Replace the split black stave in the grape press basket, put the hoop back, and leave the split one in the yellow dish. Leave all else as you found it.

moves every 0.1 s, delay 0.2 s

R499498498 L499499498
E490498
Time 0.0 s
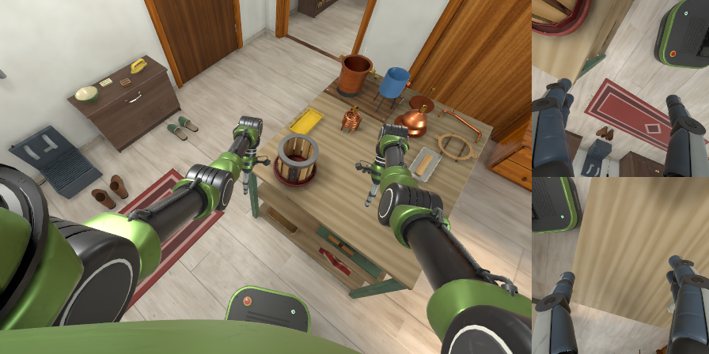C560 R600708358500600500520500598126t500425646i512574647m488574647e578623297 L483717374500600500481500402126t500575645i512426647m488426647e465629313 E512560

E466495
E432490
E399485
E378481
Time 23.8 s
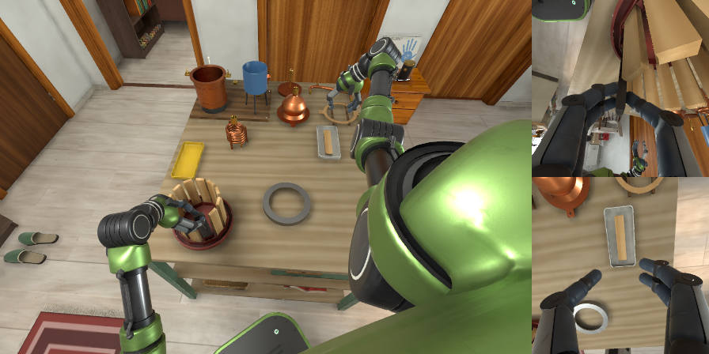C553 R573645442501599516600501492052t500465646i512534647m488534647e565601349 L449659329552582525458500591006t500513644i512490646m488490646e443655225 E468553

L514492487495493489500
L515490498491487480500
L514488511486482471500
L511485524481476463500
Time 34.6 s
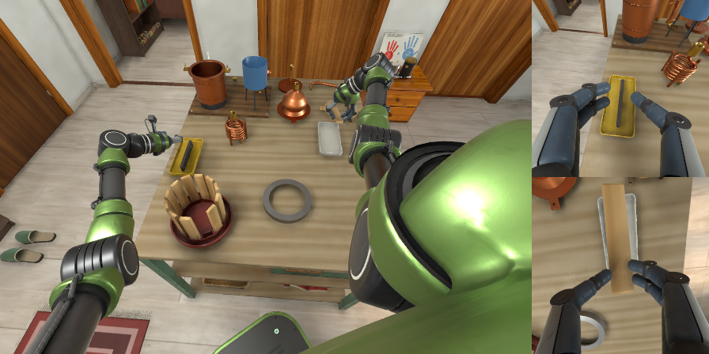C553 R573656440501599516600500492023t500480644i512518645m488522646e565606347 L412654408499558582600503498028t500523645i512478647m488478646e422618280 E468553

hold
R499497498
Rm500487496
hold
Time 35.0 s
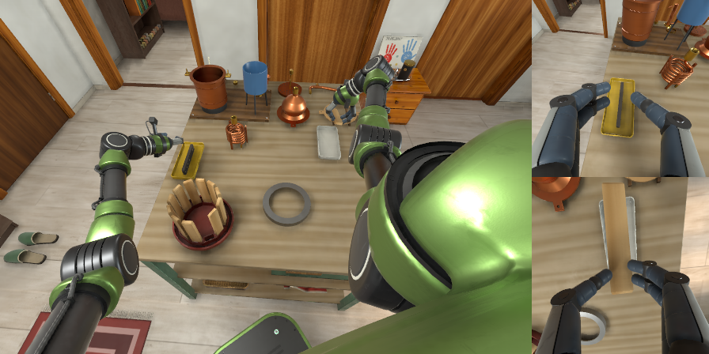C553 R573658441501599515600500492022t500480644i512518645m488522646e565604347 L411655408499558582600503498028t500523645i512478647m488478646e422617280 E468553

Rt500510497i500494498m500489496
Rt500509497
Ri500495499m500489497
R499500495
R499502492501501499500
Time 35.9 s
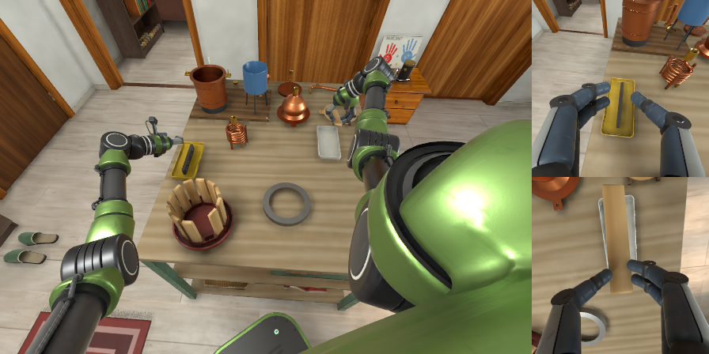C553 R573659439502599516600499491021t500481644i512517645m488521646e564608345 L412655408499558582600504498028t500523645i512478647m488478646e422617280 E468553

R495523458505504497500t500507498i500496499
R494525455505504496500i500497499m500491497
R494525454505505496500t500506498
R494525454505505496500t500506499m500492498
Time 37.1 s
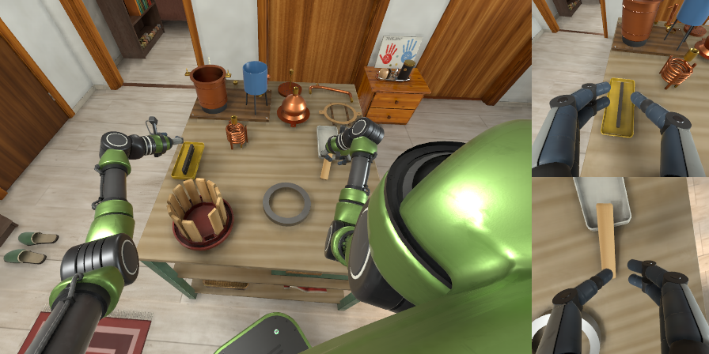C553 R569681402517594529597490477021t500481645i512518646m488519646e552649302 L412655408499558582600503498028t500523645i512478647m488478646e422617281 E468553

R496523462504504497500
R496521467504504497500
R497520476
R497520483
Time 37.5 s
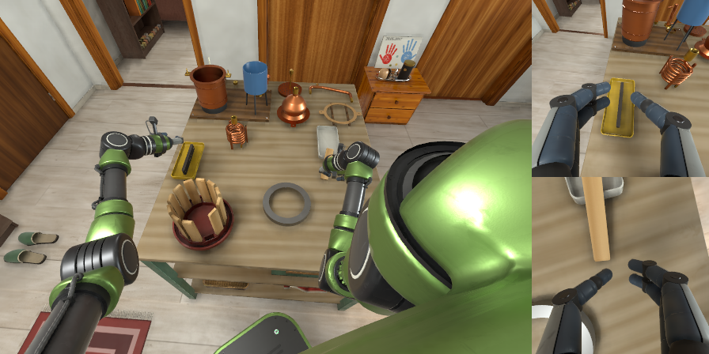C553 R567689390521592533595488472022t500480645i512519647m488519646e547655286 L412655408499558582600503498028t500523645i512478647m488478646e422617281 E468553

R499520490
R499520495
R500518498
R500515499
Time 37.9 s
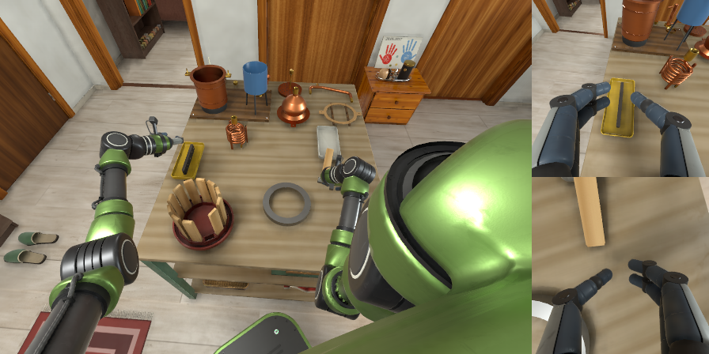C553 R567696384524591534594487469022t500480645i512519647m488519646e544656277 L412655408499558582600503498028t500523645i512478647m488478646e422617281 E468553

R500509499
R500505498t500495500i500504500m500504500
Rt500487500i500513500m500513500
Rt500486500i500514500m500514500
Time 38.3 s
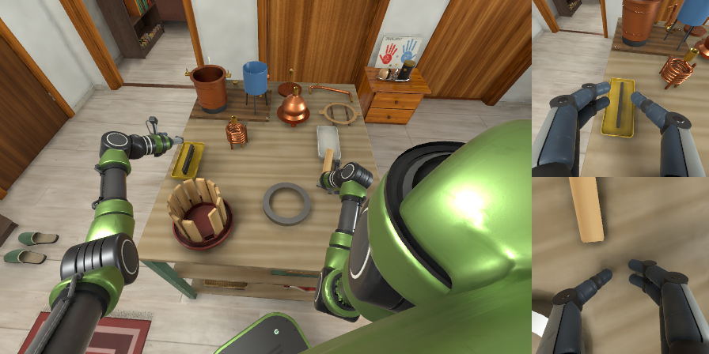C553 R567701383524591534594487469022t500480645i512519647m488519646e544656276 L412655408499558582600504498028t500523645i512478647m488478646e422617281 E468553

hold
hold
Rt500498500
R499498499
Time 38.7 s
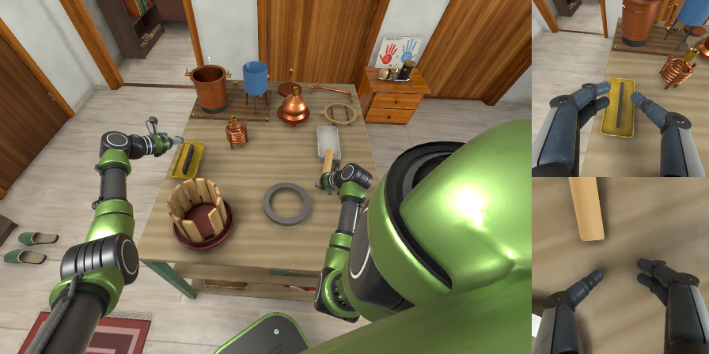C553 R567702383524591534594487469048t500467646i512532647m488532647e544656276 L412655408499558582600504498028t500523645i512478647m488478646e422617281 E468553

R499496499t500499500
R499492500
R501488501498501501500
R502485504496501503500
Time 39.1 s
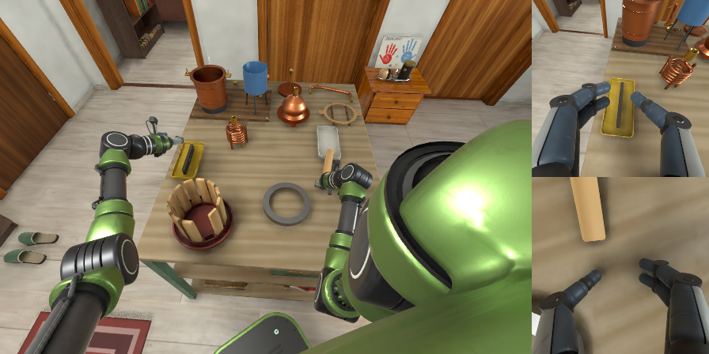C553 R567701383524591534594487469051t500465645i512534647m488534647e544656276 L412655408499558582600504498028t500523645i512478647m488478646e422617281 E468553

R504486510490501507500
R506489516485501511500
R508492521480501515500
R509494523478502516500
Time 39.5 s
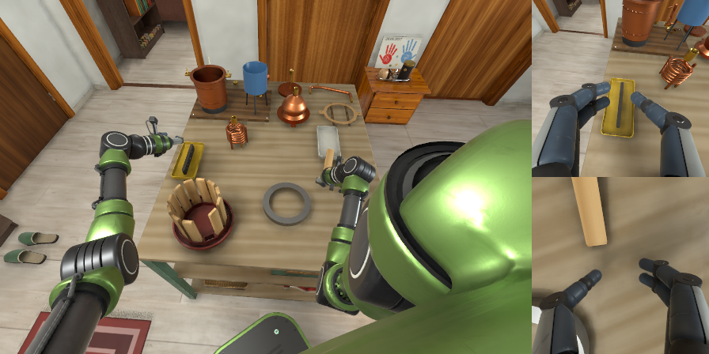C553 R567698385521593529594489469052t500465645i512534647m488534647e545656280 L412655408499558582600503498028t500523645i512478647m488478646e422617281 E468553

R509494520479502515500
R507494516483502512500
R504495509
R502496504495500504500
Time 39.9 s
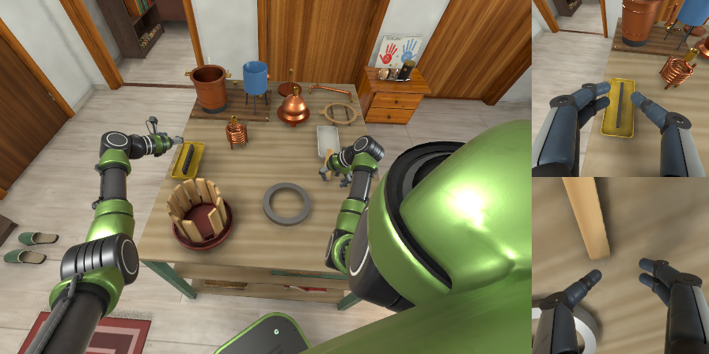C553 R569697391505600507595497469052t500465645i512534647m488534647e553650299 L412655408499558582600504498028t500523645i512478647m488478646e422617281 E468553

hold
hold
hold
hold
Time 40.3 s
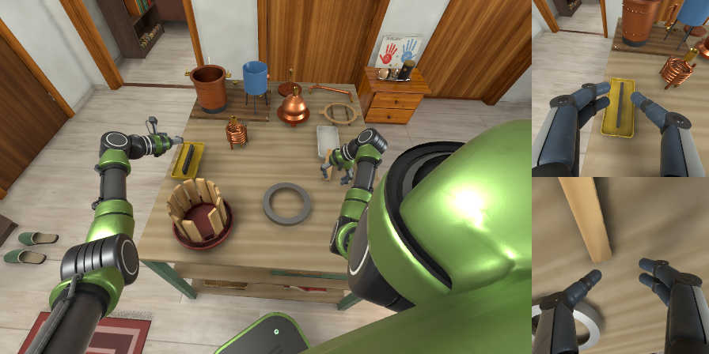C553 R570696393500600500595500469052t500465645i512534647m488534647e556647307 L412655408499558582600503498028t500523645i512478647m488478646e422617281 E468553

hold
hold
hold
hold
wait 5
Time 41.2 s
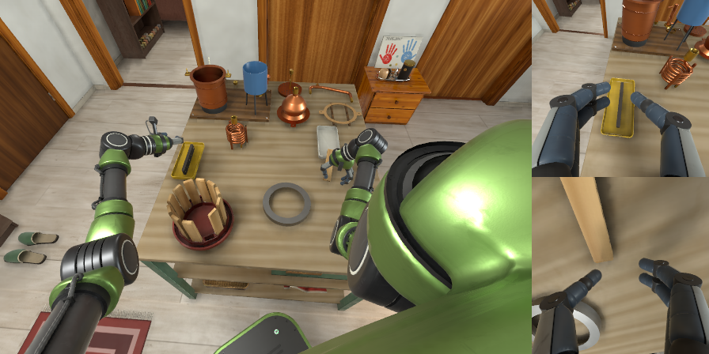C553 R570696393500600500595500469052t500465645i512534647m488534647e556647307 L412655408499558582600504498028t500523645i512478647m488478646e422617281 E468553

hold
hold
hold
hold
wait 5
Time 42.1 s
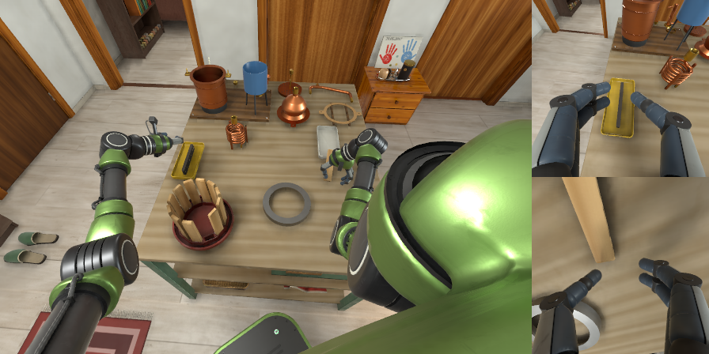C553 R570696393500600500595500469052t500465645i512534647m488534647e556647307 L412655408499558582600504498028t500523645i512478647m488478646e422617281 E468553

hold
hold
hold
hold
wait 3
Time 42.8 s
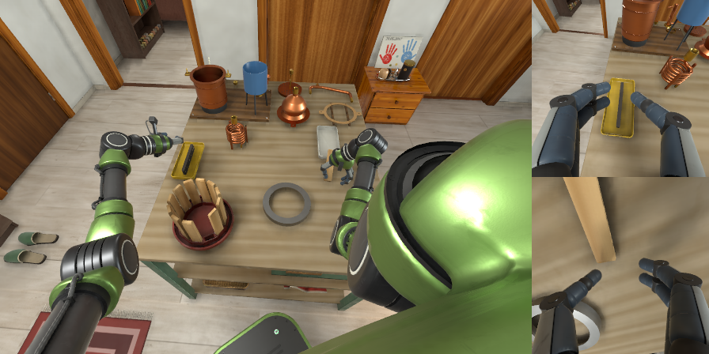C553 R570696393500600500595500469052t500465645i512534647m488534647e556647307 L412655408499558582600504498028t500523645i512478647m488478646e422617281 E468553

hold
hold
hold
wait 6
R499499503
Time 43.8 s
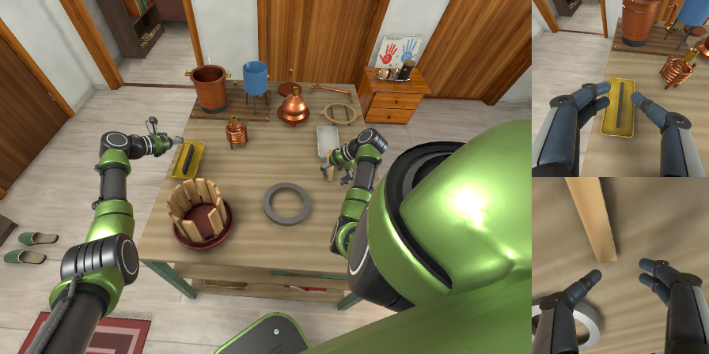C553 R570696393500600500595500469052t500465645i512534647m488534647e556647307 L412655408499558582600504498028t500523645i512478647m488478646e422617281 E468553

R499499508502499500500
R499498519505497499500
R499497528508496499500
R499497536511494499500
R498497538511494499500
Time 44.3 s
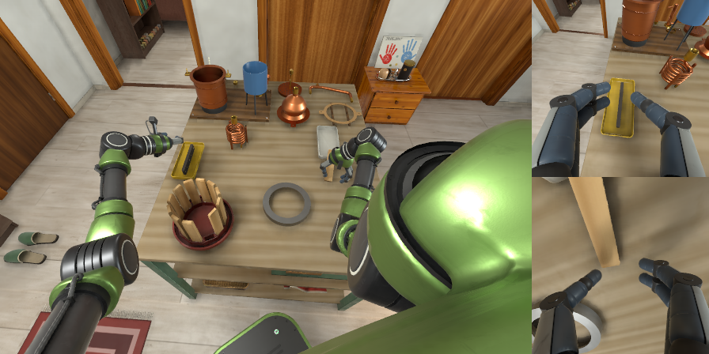C553 R570696397500600502596500470052t500465645i512534647m488534647e556646308 L412655408499558582600504498028t500523645i512478647m488478646e422617281 E468553

R498500534511495499500
R499503527508496499500
R500509518506497500500
R500514511
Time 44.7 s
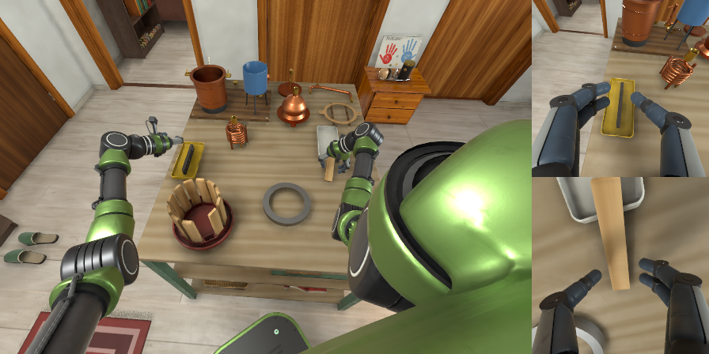C553 R570696408501599513597502476052t500465645i512534647m488534647e557642314 L412655408499558582600504498028t500523645i512478647m488478646e422617281 E468553

R500515505
R500512502
R500507500
hold
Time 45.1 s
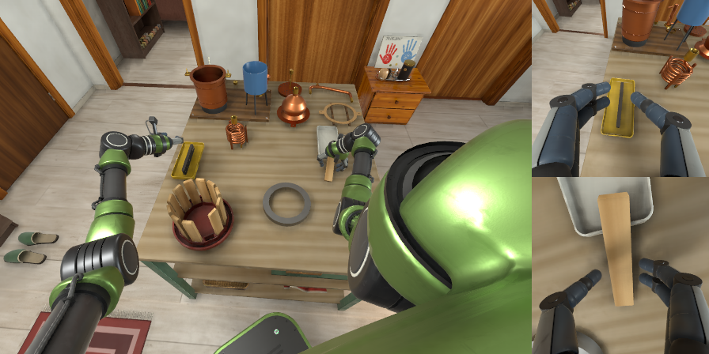C553 R570700412500599517598503478052t500465645i512534647m488534647e558640317 L412655408499558582600504498028t500523645i512478647m488478646e422617281 E468553

hold
Rt500504500i500496500m500496500
Rt500512500i500488500m500488500
Rt500512500i500488500m500488500
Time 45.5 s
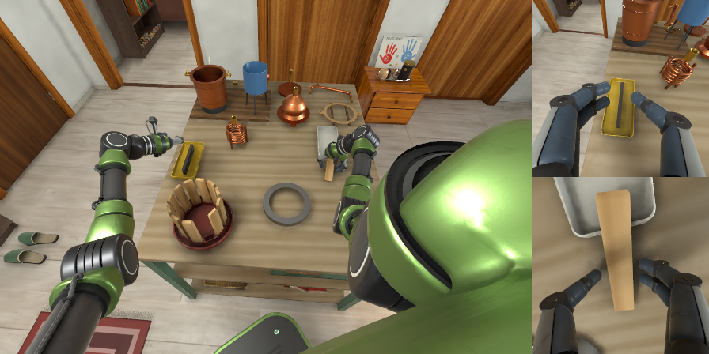C553 R570701413500599517598503478051t500465645i512534647m488534647e558640317 L412655408499558582600504498028t500523645i512478647m488478646e422617281 E468553

Rt500506500i500496500m500496500
Rt500507498i500494499m500495499
Rt500515495i500488497m500488497
Rt500523491i500481494m500481494
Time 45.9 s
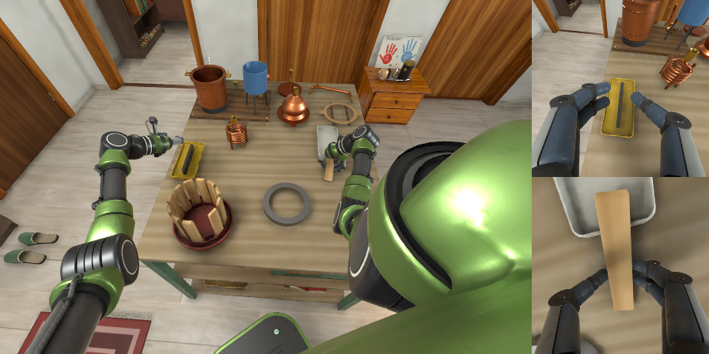C553 R570701413500599517598503478031t500476646i512524647m488524647e558640317 L412655408499558582600504498028t500523645i512478647m488478646e422617281 E468553

Rt500522490i500481493m500481493
Rt500522491i500481493m500481493
hold
Ri500480493
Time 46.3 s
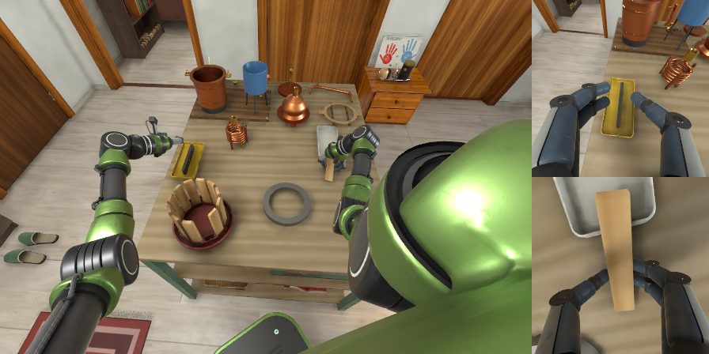C553 R570702413501599517598503478026t500479644i512522647m488522646e558640317 L412655408499558582600504498028t500523645i512478647m488478646e422617281 E468553

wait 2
R499495499 L502498497501502503500t500502500i500498500m500498500
R499491499 L505498495503505508500
R499482499 L511496491506510518500
R500475499 L518495487509514528500
R498471498501500500500 L526492482513519539500
R495471497504498500500 L532490477515523548500
